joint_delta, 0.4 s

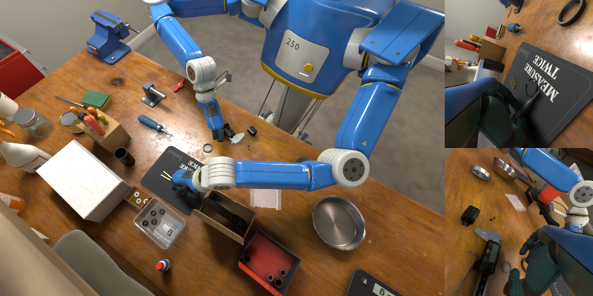R joints 58 69 -63 131 -114 52 -156, 454 -91 31, 0 -1 -100, 59 81 -1, 19, tips 17 23 106, 17 71 108, 6 44 74. L joints 60 25 -49 74 62 -55 -39, 685 -37 3, 40 6 -91, -16 99 0, 3, tips 17 -31 107, 19 -54 108, 7 -44 66. Torso joints 576. Base. Camera 738 168 688, -34 -28 -90, -63 78 0

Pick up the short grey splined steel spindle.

R493499498497496492497501t500500500i499500500m500500500 L500500500500500500500499t500501500i500499500m500499500 B500500500
